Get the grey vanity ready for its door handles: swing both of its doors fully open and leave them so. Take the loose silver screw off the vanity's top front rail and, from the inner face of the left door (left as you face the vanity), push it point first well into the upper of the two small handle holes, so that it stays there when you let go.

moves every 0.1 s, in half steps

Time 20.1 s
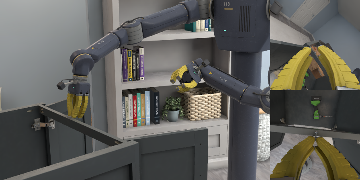C514 R433627656484598487438500578000e495546728 L540590636452506413450416522017e640613647

hold
hold
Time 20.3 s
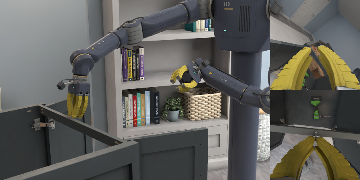C514 R433627656484598487438500578000e495546728 L540590636452506413450416522017e640613647

hold
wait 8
R500500500
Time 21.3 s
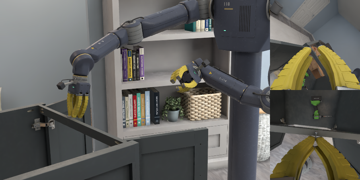C514 R433627656484598487438500578000e495546728 L540590636452506413450416522017e640613647

R500498500
R501492502
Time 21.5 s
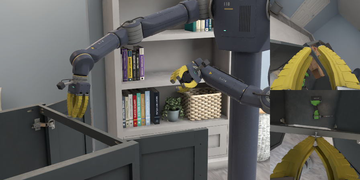C514 R433627656484598487438500578000e495546728 L540590636452506413450416522017e640613647

R501488502
R500490500
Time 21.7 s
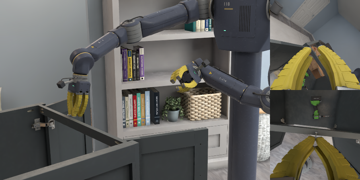C514 R433626656484598487438500579000e494545729 L540590636452506413450416522017e640613647

hold
hold
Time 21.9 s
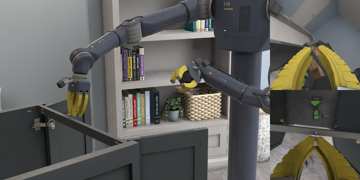C514 R433626656484598487438500578000e494545729 L540590636452506413450416522017e640613647

hold
R504490503
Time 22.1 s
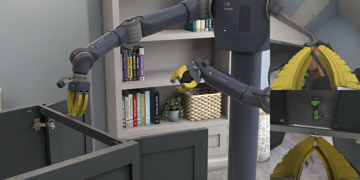C514 R433626656484598487438500578000e494545729 L540590636452506413450416522017e640613647

R509478504
R521462505501506497500
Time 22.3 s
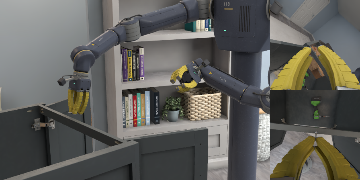C514 R434623656484598487438500579000e492543731 L540590636452506413450416522017e640613647

R537454502501514493500
R561448487504528487500
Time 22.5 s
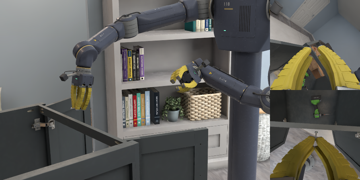C514 R438617656485598488444501583000e490539735 L540590636452506413450416522017e640613647

R583452474508542480500
R602454458510554475500
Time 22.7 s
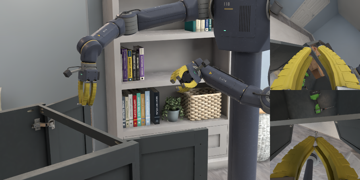C514 R448613653491599493458503591000e490536734 L540590636452506413450416522017e640613647

R612456451509562473500
R615456449511564472500
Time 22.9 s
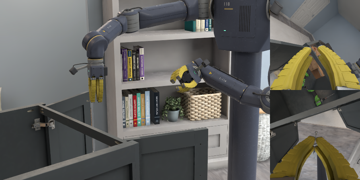C514 R459608648499600497480503598000e492533729 L540590636452506413450416522017e640613647

R617458448511564472500
R617458448510566470500
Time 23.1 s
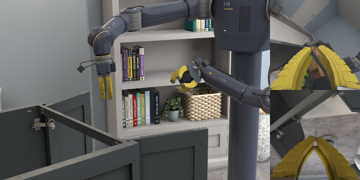C514 R471603643508600500504500600000e494531724 L540590636452506413450416522017e640613647

R617458448510566470500
R614460447510564470500
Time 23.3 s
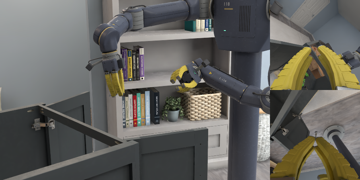C514 R483599637518598500527495596000e497530720 L540590636452506413450416522017e640613647

R616462446510564470500
R614464447510564470500
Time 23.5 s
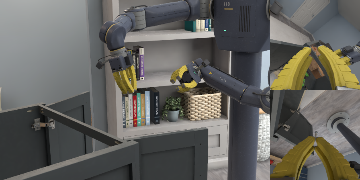C514 R495595631528596498547488587000e499530717 L540590636452506413450416522017e640613647

R613466448511566472500
R613468448509564473500
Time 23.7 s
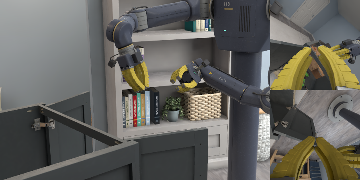C514 R507592626536593494565480574000e500532715 L540590636452506413450416522017e640613647

R613468448508564471500
R613468448508566471500
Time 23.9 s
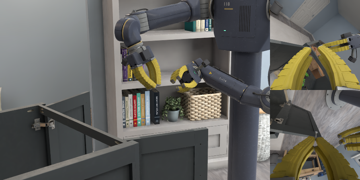C514 R519588621543590488577471556000e502534714 L540590636452506413450416522017e640613647

R611468449508564471500e513548496
R606470453507562474500e514552497 L500498496
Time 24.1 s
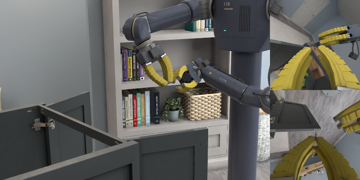C514 R530585615547586480585462537000e503539713 L540590636452506413450416522017e640613647

R596474463508556476500e513550500 L500498491
R571482485506542481500 L500496487
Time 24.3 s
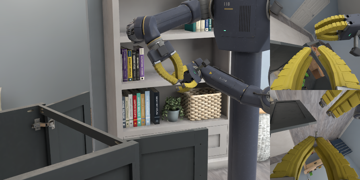C514 R540582612549583474587454519000e504544713 L540589635452506413450416522017e640612646

R545494504503526487500 L501496484
R519502515501514493500 L501496484
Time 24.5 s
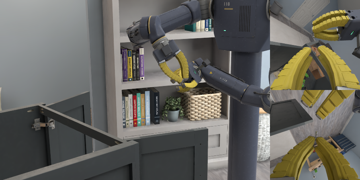C514 R543582613550581470587452512000e504547714 L540589633452506413450416522017e640612645

R506504517 L501498488
R501504511 L501498493
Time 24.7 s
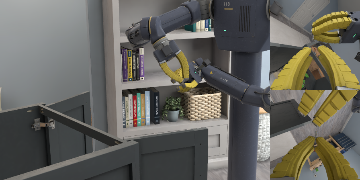C514 R544582615550581469586451511000e503549717 L540589632452506413450416522017e640611643

hold
hold
hold
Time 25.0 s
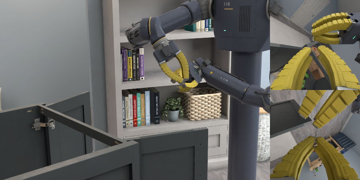C514 R544582615550581470586451511000e503549717 L540588632452506413450416522017e640611643

L499500494
L500498487
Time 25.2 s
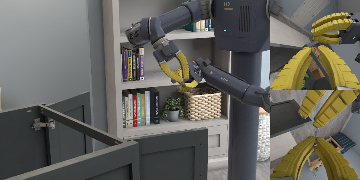C514 R544582615550581470586451511000e503549717 L540588632452506413450416522017e640611643

L502496477
L504494471
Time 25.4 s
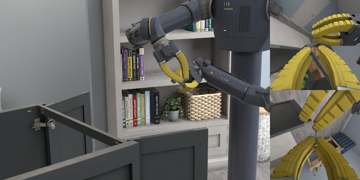C514 R544582615550581470586451511000e503549717 L540588630452506413450416522017e641610641

L504494471
L501498479
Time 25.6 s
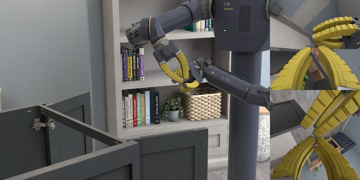C514 R544583615550581470586451511000e503549717 L541587626452506413450416522017e642609639

L500500491
hold
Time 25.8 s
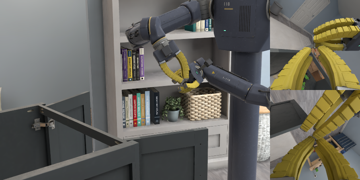C514 R544582615550581470586451511000e503549717 L541587625452506413450416522017e642608638

hold
L500500500
hold
L500498491
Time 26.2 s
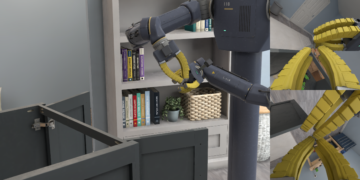C514 R544582615550581470586451511000e503549717 L541587625452506413450416522017e642608638

L499496485
L501496484
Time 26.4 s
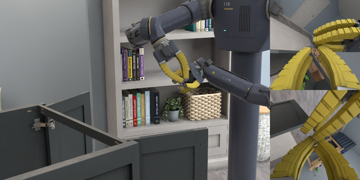C514 R544582615550581470586451511000e503549717 L541587624452506413450416522017e642608637

L500496491
L500498496
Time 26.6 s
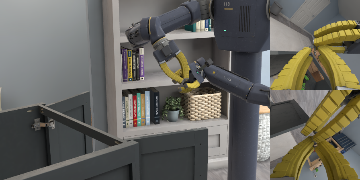C514 R544582615550581470586451511000e503549717 L541587622452506413450416522017e643607636

hold
hold
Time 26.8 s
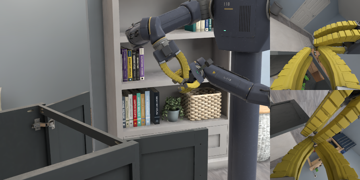C514 R544582615550581470586451511000e503549717 L541587622452506413450416522017e643607635

L500500500500500500483
hold
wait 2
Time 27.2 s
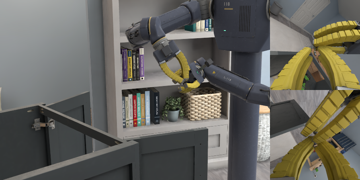C514 R544582615550581470586451511000e503549717 L541587622452506413450416522013e643607635

hold
hold
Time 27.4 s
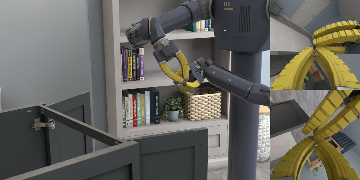C514 R544582615550581470586451511000e503549717 L541587622452506413450416522002e643607636

hold
hold
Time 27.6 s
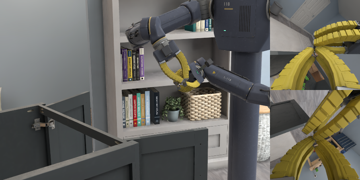C514 R544582615550581470586451511000e503549717 L541587622452506413450416522001e643607636

hold
hold
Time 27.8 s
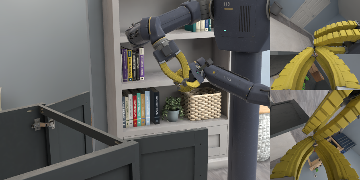C514 R544582615550581470586451511000e503549717 L541587622452506413450416522001e643607636

R501500502500500500514
hold
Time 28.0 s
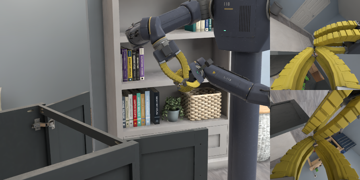C514 R544582615550581470586451511000e503549717 L541587622452506413450416522001e643607636

hold
L500500500
